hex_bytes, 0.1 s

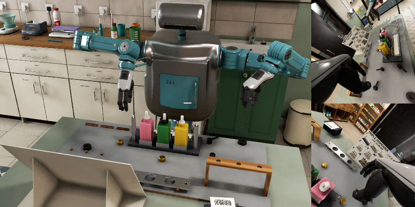R -118 607 1157, 0 100 3, -24 3 -97, 51, tips 15 14 124, 24 80 125, 7 80 125. L 358 580 1103, 0 100 0, 86 0 52, 11, tips 15 -28 124, 15 -65 126, 6 -43 74. Base. Camera 834, 0 46 89, 100 0 0

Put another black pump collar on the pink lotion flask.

6E081F84E8007FA657778800800800800800800800800800800800800800800800E45800800800800800800800800800800800800
